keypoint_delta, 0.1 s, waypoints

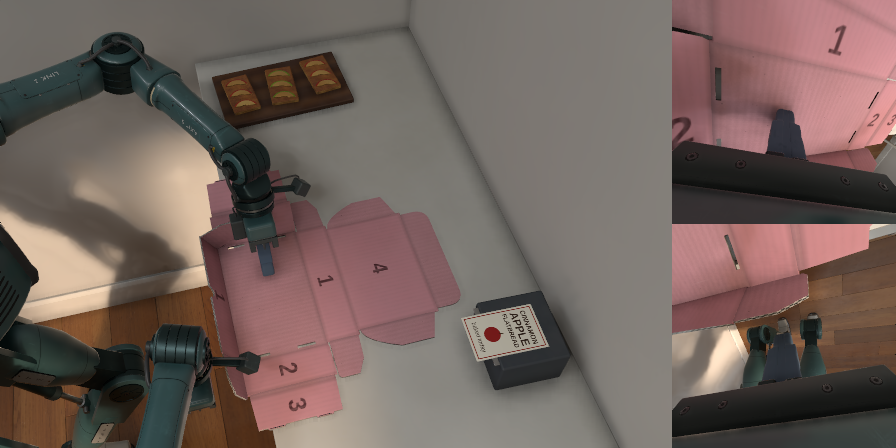R -220 1047 478, -6 98 21, 25 22 -94, 0. L -129 1057 701, 10 93 -34, 23 -36 -90, 0. Base. Camera 1932, -1 80 60, 100 1 0

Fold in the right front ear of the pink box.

R576494504500500503503501495 L499518498497501503496501504 B500501500
